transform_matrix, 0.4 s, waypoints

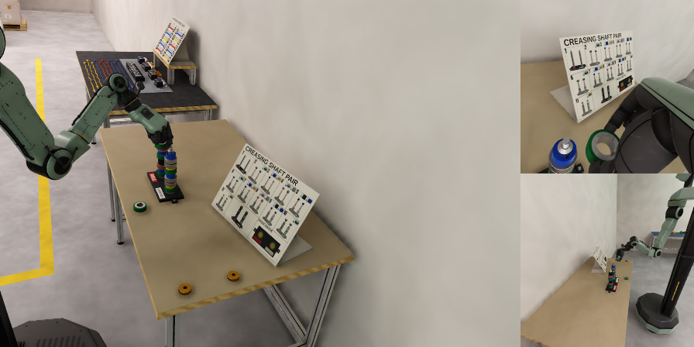R 493 355 273, 19 23 -95, 77 -63 0, 26, tips 19 25 149, 19 86 150, 8 54 76, -13 52 67. Base. Camera 499 -971 947, 25 82 -51, 97 -22 13
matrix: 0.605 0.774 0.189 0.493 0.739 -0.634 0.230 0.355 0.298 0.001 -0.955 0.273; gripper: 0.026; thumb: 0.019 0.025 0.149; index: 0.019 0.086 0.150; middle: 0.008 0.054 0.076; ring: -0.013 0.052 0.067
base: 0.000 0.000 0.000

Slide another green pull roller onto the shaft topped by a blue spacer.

matrix: 0.639 0.744 0.193 0.495 0.712 -0.668 0.216 0.362 0.290 -0.001 -0.957 0.275; gripper: 0.011; thumb: 0.021 0.048 0.144; index: 0.023 0.063 0.144
